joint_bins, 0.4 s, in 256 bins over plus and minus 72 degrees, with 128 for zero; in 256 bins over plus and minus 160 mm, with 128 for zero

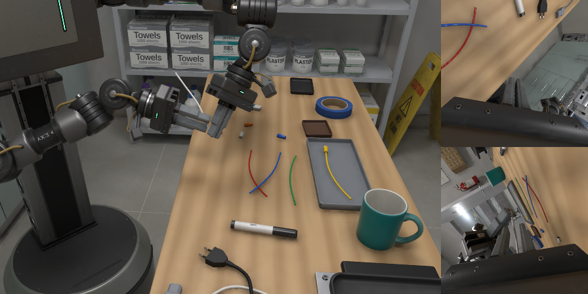R joints 38 -5 -66 98 12 -54 -48, 550 207 133, 72 63 -28, -38 2 -92, 22. L joints 87 41 -83 84 -69 21 -48, 593 206 128, 2 -56 -83, -10 -82 56, 3. Torso joints 700. Camera 1194 -294 587, -64 55 -54, 65 76 0

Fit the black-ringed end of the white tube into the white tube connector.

128 127 129 126 127 129 129 50 128 128 128 128 128 128 128 0 128
